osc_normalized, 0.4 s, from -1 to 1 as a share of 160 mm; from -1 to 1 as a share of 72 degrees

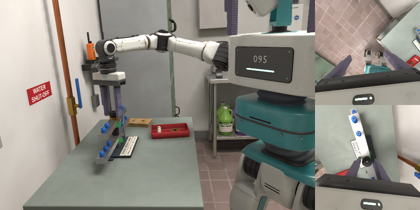R 469 -446 154, 0 0 -100, 52 -86 0, 50. L 381 206 456, 0 -1 -100, 29 -96 0, 128. Base. Camera 787 524 459, -46 -85 -27, -87 49 -6

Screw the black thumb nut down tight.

[-0.004, 0.003, -0.003, 0.000, 0.000, 0.487, 0.22, 0.000, 0.000, 0.000, 0.000, 0.000, 0.000, -1.00, 0.000, 0.000, 0.000]
